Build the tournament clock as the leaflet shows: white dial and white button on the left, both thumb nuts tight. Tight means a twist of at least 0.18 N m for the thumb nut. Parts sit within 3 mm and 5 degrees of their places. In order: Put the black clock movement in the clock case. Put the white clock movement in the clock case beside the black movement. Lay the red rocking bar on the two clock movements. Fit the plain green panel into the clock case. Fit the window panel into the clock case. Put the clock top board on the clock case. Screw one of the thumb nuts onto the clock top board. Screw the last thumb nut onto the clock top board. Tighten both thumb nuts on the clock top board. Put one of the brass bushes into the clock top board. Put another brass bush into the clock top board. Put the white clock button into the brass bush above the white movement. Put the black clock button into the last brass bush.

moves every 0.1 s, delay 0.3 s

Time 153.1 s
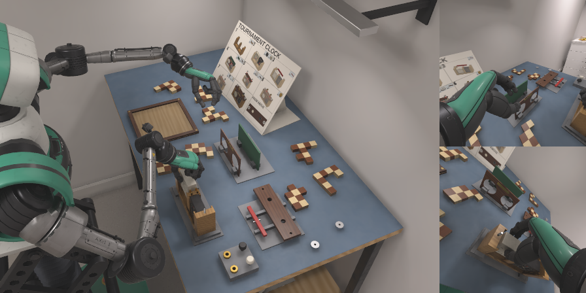C544 R476744469501600496592501540027t516525624i524567625m506567626r490542556l478542551e455714377 L492721536520578440403526501022t515472624i524435625m507434625r490460566l478462560e379685547

R499504500
R500501500
hold
hold
Rt501511497i499495499m500494498
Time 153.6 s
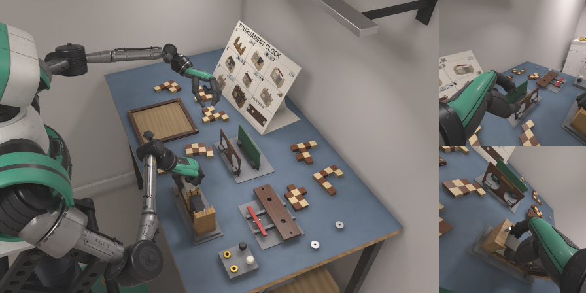C544 R476751469501600496592501540027t516525624i524567625m506567625r490542556l478542551e454715376 L492721536520578440403526501022t515472624i524435625m507434625r490460566l478462560e379685547

Rt500501500i500500501m500499500
Rt500499500i500501500m500501500
Rt500499500i500502500m500502500
Rt500499500m500502500
Rt500498500i500503500m500503500
Rt500492500i500508500m500509500r500500503l500499503
Rt500493500r500499504
Rt500496500r500497504l501498506
Rr500499505l500499504
Rl500500503
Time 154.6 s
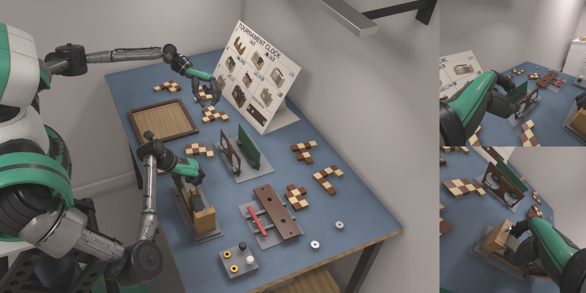C544 R476751469501600496592501540037t516520625i524572625m507572626r490542557l478541551e454715376 L492721536520578440403526501022t515472624i524435625m507434625r490460566l478462560e379685547

Rr500500504l500500502
Rr500500502
Rr500500502l501500501
Rl501500501
Rr500500501
